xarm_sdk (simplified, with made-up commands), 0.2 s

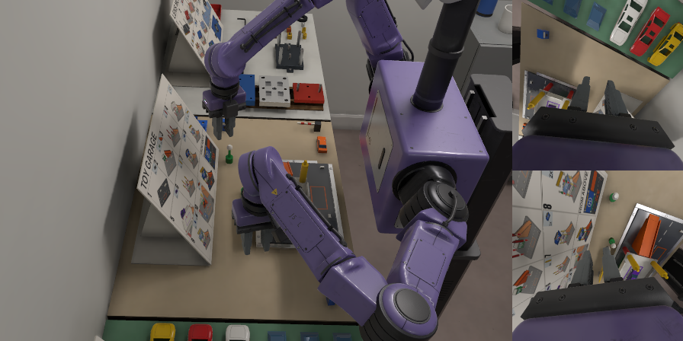R 485 -114 202, 1 1 -100, -88 -47 -1, 21. L 399 241 203, 0 0 -100, 96 28 0, 30. Base. Camera 438 909 1058, -3 -72 -69, -100 -1 6
right.set_servo_cartesian([485.4, -113.6, 202.0, -179.5, 0.1, -62.0])
right.set_gripper_position(194)
left.set_servo_cartesian([398.9, 240.5, 203.0, -180.0, -0.2, 106.0])
left.set_gripper_position(267)
base.move(0.0, 0.0, 0.0)

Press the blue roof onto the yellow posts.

right.set_servo_cartesian([498.9, -164.5, 190.8, -179.5, 0.1, -81.5])
left.set_servo_cartesian([399.1, 240.7, 203.0, -180.0, -0.2, 106.0])
base.move(0.1, 0.0, 0.0)
